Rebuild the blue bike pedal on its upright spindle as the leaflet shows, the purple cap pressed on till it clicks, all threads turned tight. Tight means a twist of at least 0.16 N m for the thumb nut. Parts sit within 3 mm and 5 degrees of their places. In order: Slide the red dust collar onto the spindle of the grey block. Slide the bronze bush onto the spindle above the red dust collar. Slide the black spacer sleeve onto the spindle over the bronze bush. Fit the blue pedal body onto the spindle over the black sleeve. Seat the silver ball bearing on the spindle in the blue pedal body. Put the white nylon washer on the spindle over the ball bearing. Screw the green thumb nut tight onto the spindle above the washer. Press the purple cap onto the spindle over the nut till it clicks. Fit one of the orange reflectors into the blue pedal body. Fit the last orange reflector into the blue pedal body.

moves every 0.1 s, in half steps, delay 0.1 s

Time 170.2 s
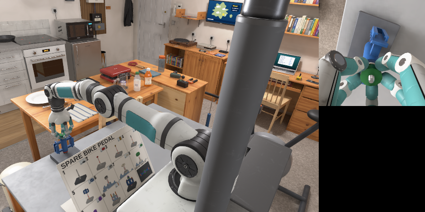C528 R384678483501600500528499404024t500479646i519494646m511515646r489516646l480493646e463592423

R504496500502526502500
R504496500502552500500r507488493l514505493
R504496498500580500500
R504496500500598500500
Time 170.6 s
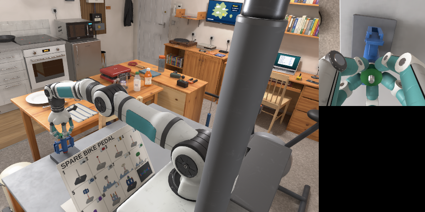C528 R384678483500600500500500400024t500479646i519494646m512515646r489516646l480494646e463591423

R504496500500604500500
R504496500500604500500
R506496501500604502500
R506496499500604502500
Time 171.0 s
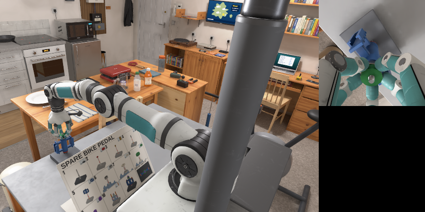C528 R384678483500600500431500428024t500479646i519494646m512515646r489516646l480494646e463592423

R506496499500604500500
R506496501500604500500
R506496501500604500500m491489492r506487492l515503492
R506496499500604500500
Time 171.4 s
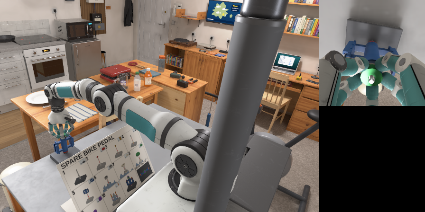C528 R384678483500600500401500487024t500480646i519494646m512515646r489517646l480494646e463591423

R506496499500604500500
R506496499500604500500i485503493r506487493
R506496499500604500500
R506496499500604502500
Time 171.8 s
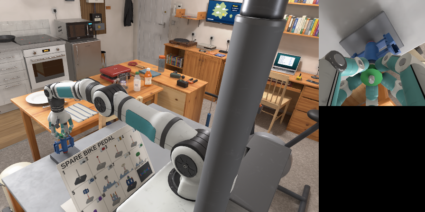C528 R384678483500600500420500560024t500480646i519495646m511516646r488516646l481493646e463591423

R506496499500604502500
R506496499498606500500
R506496499498606500500l514505493
R506496499500604500500
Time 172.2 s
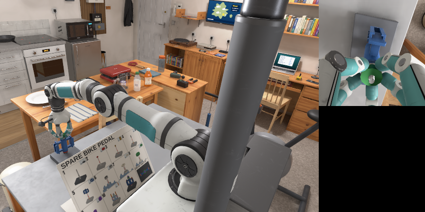C528 R384678484500600500495500600024t500479646i519494647m511516646r488516646l481493646e463592423

R506496499500604500500
R506496497500604500500
R504496496500604500500
R504496496500604500500
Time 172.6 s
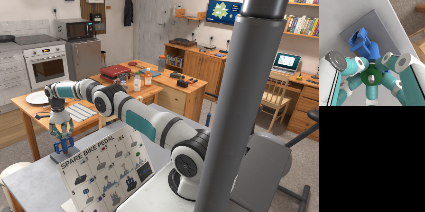C528 R384678484500600500566500575024t500479646i519494647m511516646r488516646l481494646e463591423

R504496498500604500500
R504496498500604500500i484502492m491489493l514505492
R504496498500604500500
R504496498500604500500
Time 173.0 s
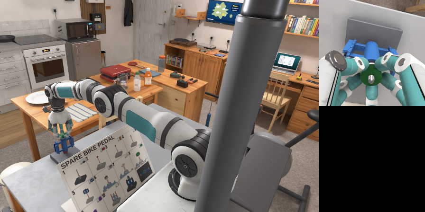C528 R384678484500600500600500507024t500479646i519494647m511516646r488516646l480494646e463592423

R504496498500588500500
R504496498500548500500
hold
R504496498500502500500
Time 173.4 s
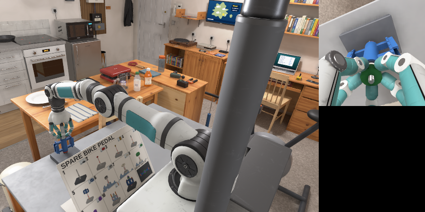C528 R384678483500600500591500458024t500479646i519494647m511516646r488516646l480494646e463592423

hold
hold
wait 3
R502494498
hold
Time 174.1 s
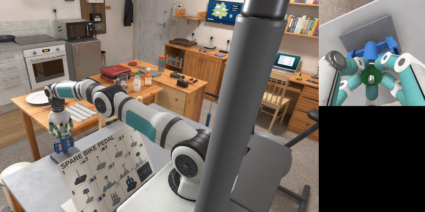C528 R384678483500600500591500458024t500479646i519494647m511516646r488516646l480494646e463592423

hold
Rt500506498i491502496m495493496r503492496l509503496
Rt500501499i498500499m499499499r501499499l502500499
Rt500499500i501500500m500501500r500501500l499500500
hold
Rt500499500m500500499r499500500l499500500
Ri500499499m500500499
Rt500497499i502498499m501502499r498501499l498499499
Rt500498499r498502499
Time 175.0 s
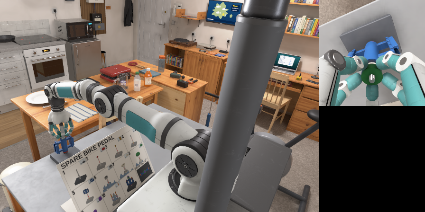C528 R384678483500600500591500458029t500478646i521494647m513518646r487518647l478493647e463592423

Rt500499500m501501500r499501500l498499500
Ri502499500m501501500r499501500
R506498499500494500500t500499501m501501501r499501501l498499501
R506498499500480500500
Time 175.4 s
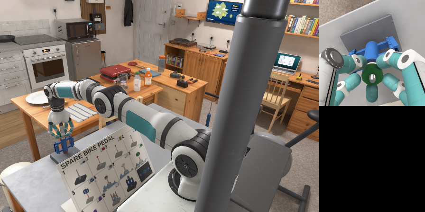C528 R383678483500600500591500458032t500476646i523492646m514519646r486520646l477493646e463592423

R504498498502458502500i501500500
R504498498500428502500m501501500
R504496498500406500500t500499500
R504498500500398500500
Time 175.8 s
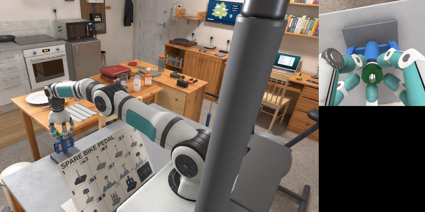C528 R384678483500600500599500489035t500475646i525491646m515520647r485520647l475492647e463591423

R504498498500396500500
R504500498500396500500
R504498500500396500500
R504498500500396500500
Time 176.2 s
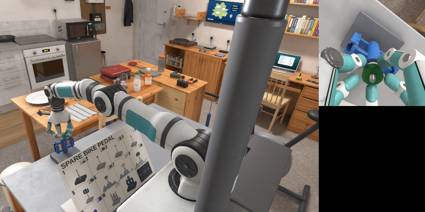C528 R384678483500600500579500561036t500474646i525492646m515521646r485521647l475492647e463591423

R504496498500396500500
R504496498500396500500
R504498498500396500500
R504498498500396500500
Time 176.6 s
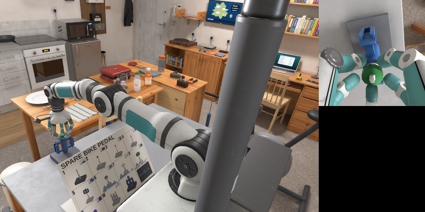C528 R384678483500600500514500599036t500474646i525492646m515521646r485520647l475492647e463591423

R504498498500398500500
R504498500500398500500
R504498500500396500500
R504498498500396500500
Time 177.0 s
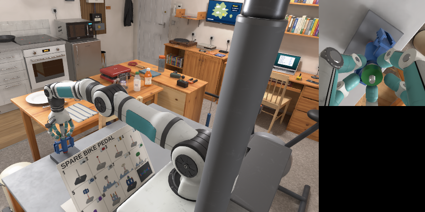C528 R384678483500600500442500581036t500474646i525492646m515521646r485520647l475492647e463591423

R504498498500396500500
R504498498500396500500
R504498498500396500500
R504496500500396500500
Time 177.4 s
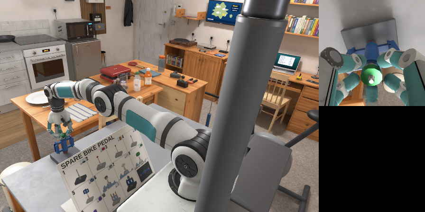C528 R384678483500600500401500517036t500474646i525492646m515521646r485520647l475492647e463591423

R504496500500396500500
R504498498500396500500
R504498498500398500500
R504498498500398500500
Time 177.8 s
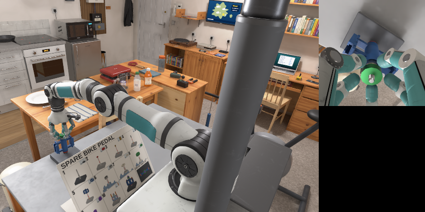C528 R384678483500600500413500451036t500474646i525492646m515521646r485520647l475492647e463591423

R504498498500396500500
R504498498500396500500
R504498500500396500500
R504498500500404500500
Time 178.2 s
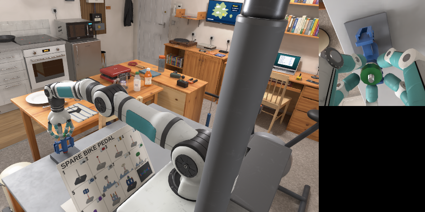C528 R384678483500600500471500404036t500474646i525492646m515521646r485520647l475492647e463591423

R504498498500440500500
R504496498500478500500
R504496498500496502500
hold
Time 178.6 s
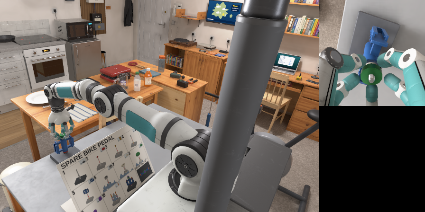C528 R384678483500600500526500404036t500474646i525492646m515521646r485520647l475492647e463592423

hold
hold
hold
R504500500
hold
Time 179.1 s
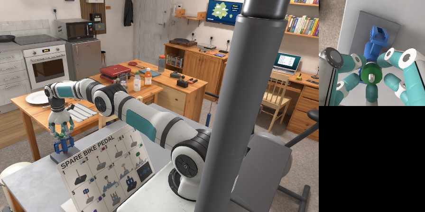C528 R384678483500600500526500404036t500474646i525492646m515521646r485520647l475492647e463591423

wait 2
Rt500501500i499501500m499499500r501499500l502501500
Rt500504500i496502500m497496500r503496500l505502500
hold
Rt500504500i496501500m497496500r503496500l505502500
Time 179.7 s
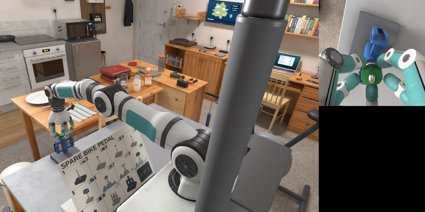C528 R384678483500600500526500404033t500475646i524492646m514520647r486519647l477493647e463591423

Rt500504500i496501500m497496500r503496500l505502500
Rt500499500i496501500m500500499r501499499l501500499
Rt500503498i495502497m497495497r504495497l506502496
Rt500507496i490503494m493491494r507490494l512504493
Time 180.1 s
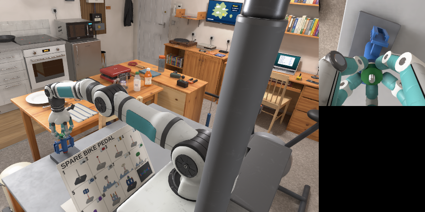C528 R384678483500600500526500404027t500478647i521493647m513518647r488517647l479494647e463591423

R504498498500502500500t500509496i488504493m492489494r508489493l514504493
R504496498500516500500t500507497i491503495m494492495r506491494l511503494
R504496500500534500500l511503495
R504496500500564500500i491504495r506492495
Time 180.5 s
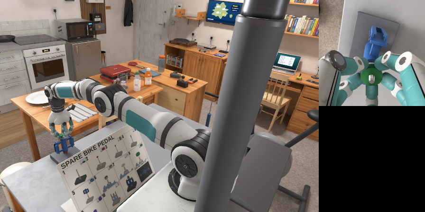C528 R384678483500600500518500402024t500479646i520493646m512516646r489516646l481494646e463591423

R506496501500590500500
R506496499500600500500
R506496499500602500500t500508496i488505494m493490494r507489493l514503493
R506496499500604500500t500510495i487506493m492488493r508487492l516503492
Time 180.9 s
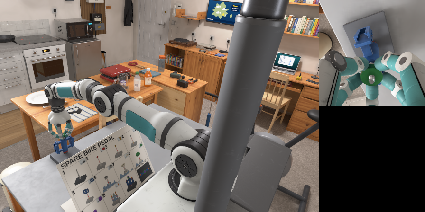C528 R384678483500600500455500411024t500479646i520493646m512516646r489516646l480494647e463591423

R506496499500604500500
R506496499500604500500
R506496499500604500500
R506496499500604500500
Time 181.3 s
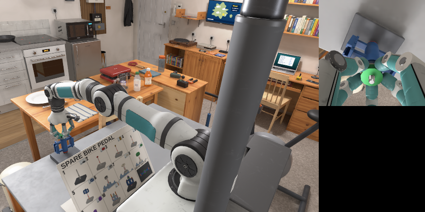C528 R384679483500600500409500458024t500480646i519494646m512516646r489516646l481494646e463591423

R506496499500604500500
R506496499500604500500
R506496499500604500500
R504496498500604500500
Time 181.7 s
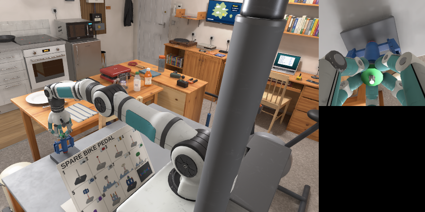C528 R384679484500600501410500543024t500480646i520494646m512516646r489516646l481494646e463591423

R504496496500604502500
R504496496500604502500
R504496498500604500500
R504496498500604500500
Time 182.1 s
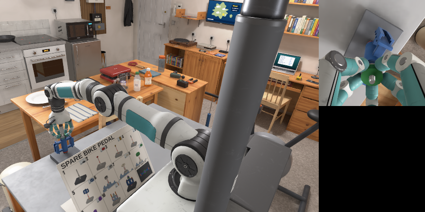C528 R384679484500600500465500594024t500480646i520494646m512516646r489516646l481494646e463591423

R504496498500604502500
R504496498500604502500
R504496498500604500500
R504496498500604500500
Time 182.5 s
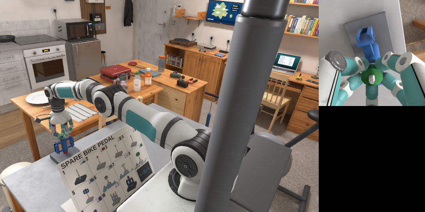C528 R384679483500600500541500591024t500480646i520494646m512516646r489516646l481494646e463591423

R504496498500604502500
R504496498500604502500
R504496498500604500500
R504496498500604500500
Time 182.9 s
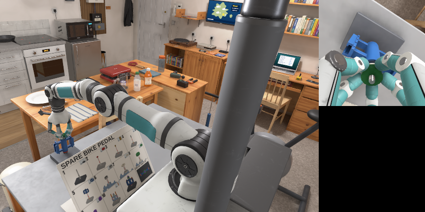C528 R384679483500600500593500537024t500480646i520494646m512516646r489516646l481494646e463591423

R504496498500604500500
R504496498500602500500
R504496498500572500500
R504496498500532500500l516502492
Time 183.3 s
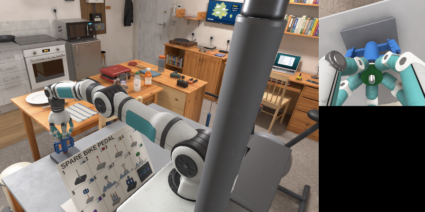C528 R384679483500600500594500465024t500479646i520494646m512516646r489516646l481494646e463592423

Rt500507497i490505495m493491495r506490495l513501494
Rt500506497i491504495m494492495r505491495l511500495
Rl511501495
hold
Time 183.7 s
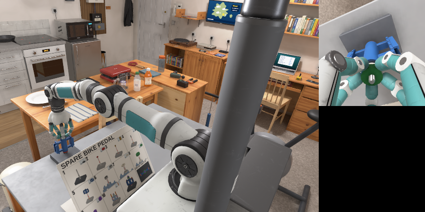C528 R384679483500600500591500458024t500479646i520494646m512516646r488516646l481494647e463592423

Rm495492495
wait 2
Rt500504498i494503497m497495497r504494497l507501497
Rt500501499i498501499m499499499r501499499l502500499
Rt500499500i501500500m500501500r500501500l499500500
Rr499500500
R504496498t500499500i501500500m501500500r499500500l499500500
Rt500499500m501501500r499501500l499499500
Rt500497500i502499500m502502500r498502500l498499500
Rt500498500
Rt500499500r499502500l498499500
Rm501501500r499503500l498499500
R504498500500496500500t500499500i501500500m501501500
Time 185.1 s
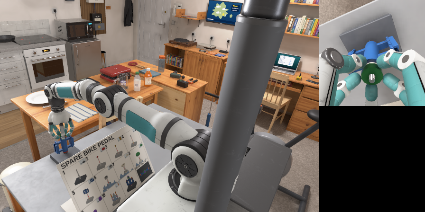C528 R384678483500600500591500458033t500475646i523492646m514520646r486519647l477492647e463592423

R504498500500482500500
R504498498500460500500
R504498498500430502500
R504496498500406502500
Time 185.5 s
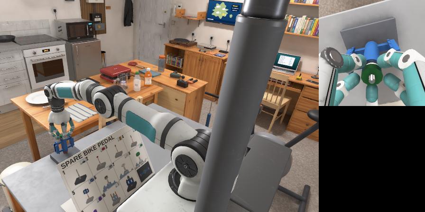C528 R384678483501600500596499472036t500474646i524492646m515521646r485521647l476492647e463593423

R506496499500396500500
R504498498500394500500
R504498498500394500500
R504498500500394500500
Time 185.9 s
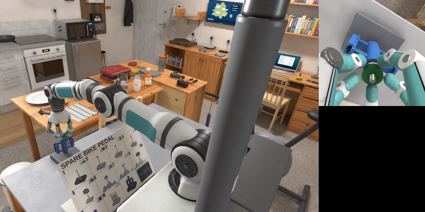C528 R384678483500600500585500553036t500474646i524492646m515521646r485521647l476492647e463592423

R504498500500394500500
R504498498500394500500
R504496498500394502500
R504496498500394502500
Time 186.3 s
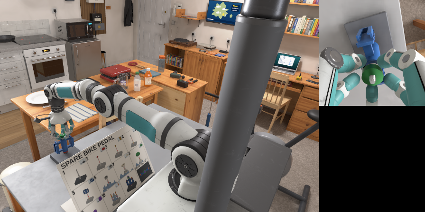C528 R384678483500600500523500597036t500474646i524492646m515521646r485521647l476492647e463592423

R506498501500394500500
R504498500500394500500
R504498498500394500500
R504498498500394500500
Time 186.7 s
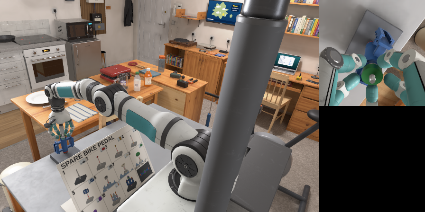C528 R384678483500600500455500589036t500474646i524492646m515521646r485521647l476492647e463591423

R504498498500394500500
R504498498500394500500
R504498498500394500500
R504498500500394500500
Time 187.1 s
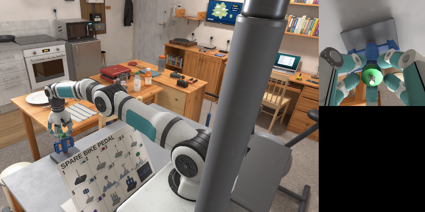C528 R384678483500600500402500522036t500474646i524492646m515521646r485521647l476492647e463591423

R504498500500394500500
R504498498500394500500
R504496498500394500500
R504498498500394500500
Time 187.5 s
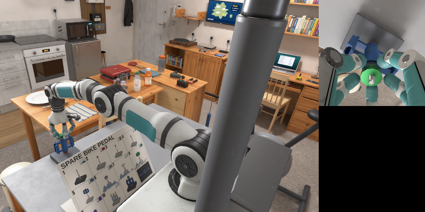C528 R384678483500600500411500454036t500474646i524492646m515521646r485521647l476492647e463592423

R504498498500394500500
R504498498500394500500
R504496500500394502500
R504498500500394502500
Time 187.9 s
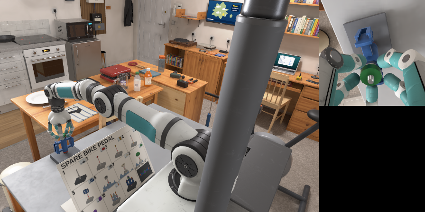C528 R384678483501600500479500402036t500474646i524492646m515521646r485521647l476492647e463592423

R504496500500394500500
R504498498502406500500
R504498498500446500500
hold
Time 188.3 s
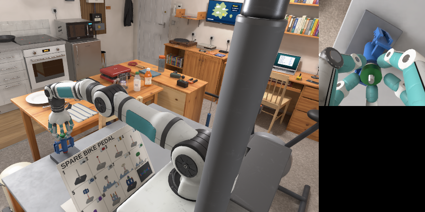C528 R384678483500600500548500412036t500474646i524492646m515521646r485521647l476492647e463591423

hold
hold
Rt500502500i498501500m499498500r502497499l503501499
Rt500504500i496501500m497496500r503495499l506502499
Ri496501500r503496500l505502500
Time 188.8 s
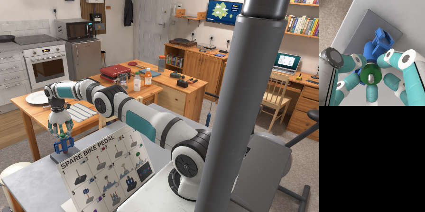C528 R384678483501600500550500413034t500475646i524493646m515520647r486520647l477492647e463592423

Rt500504500i495501500m497496500r502496500l505502500
R504498498t500504500i495501500m497496500r503496500l499500499
Rt500499500i500500499m498498500r500499500l499500499
Rt500504498i493502496m496494496r504494496l509503496
Rt500509495i486505492m492489492r508489492l517506492
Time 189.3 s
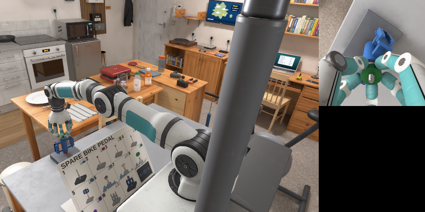C528 R384678483501600500550500413026t500478647i520493647m512516647r488517647l478493647e463592423

R504498500500504502500t500511495i485505492m492488492r509488492l518506492
R504498500500518502500t500510495l516505492
R504498500500540500500
R504498498500570500500r507488493
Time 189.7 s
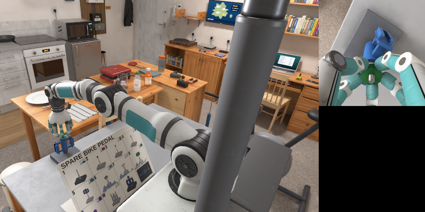C528 R384678483500600500545500411024t500479646i520493646m512515646r489516646l481494647e463592423

R504498498500596500500m491489492
R504498500500606500500t500511494i484506491m490488491r507487492l517505491
R504498500500608500500t500512494i482506490m489486490r509485491l519506490
R504498498500608500500t500513493i480507489m488484489r510483489l521506488
